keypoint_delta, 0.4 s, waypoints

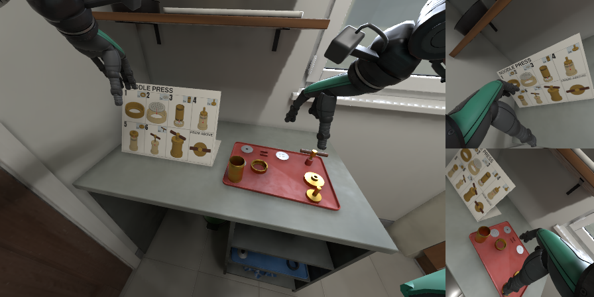R 200 178 302, 0 100 0, -21 0 98, 96, tips 15 -12 123, 23 106 124, 6 106 125, -10 39 71, -21 38 64. L -244 134 386, 0 100 0, 21 0 -98, 96, tips 15 12 123, 21 -106 124, 4 -106 125, -13 -107 122, -28 -104 102. Base. Camera 452, 2 63 78, 100 -3 0

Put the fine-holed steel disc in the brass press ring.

R490503516497499516501499484t500511501i500484502m500487500r501501495l500501496 L500500500 B500500500
